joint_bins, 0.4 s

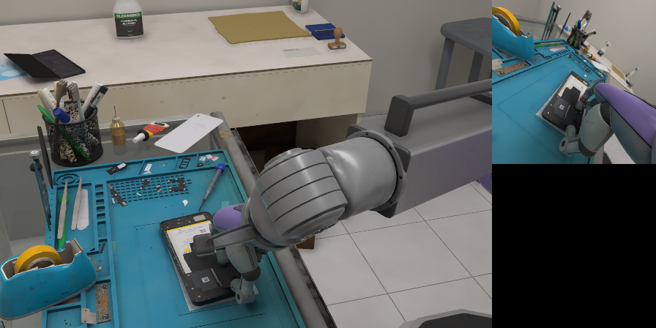R joints -26 100 219 -38 -106 101, 713 189 12, 7 -1 -100, 11 -99 2, 15, tips 17 22 104, 17 73 105, 7 33 76, -8 29 70, -18 30 62. Torso joints 544. Camera 828 688 504, -22 -82 -54, -97 25 1

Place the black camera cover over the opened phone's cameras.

128 128 128 128 128 128 55 128 125 129 128 130 128 128 128 128 128 128 127 128 128 128 128
